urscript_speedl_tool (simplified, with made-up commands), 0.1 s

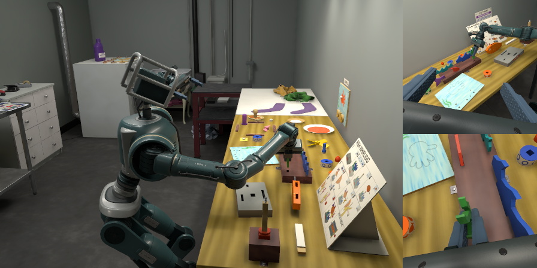R 366 612 1452, 16 79 59, 98 -8 -17, 8. L -53 368 1792, 75 27 -60, -65 44 -62, 110. Base. Camera 709, -1 32 95, 100 3 0

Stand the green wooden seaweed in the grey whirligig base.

right: speedl(in_tool([0.009, 0.001, -0.014, 0.00, 0.00, 0.00]), a=5)
right: rq_move(255)
left: speedl(in_tool([0.000, 0.000, 0.000, 0.00, 0.00, 0.00]), a=5)
left: rq_move(0)
set_base([0.000, 0.000, 0.00])
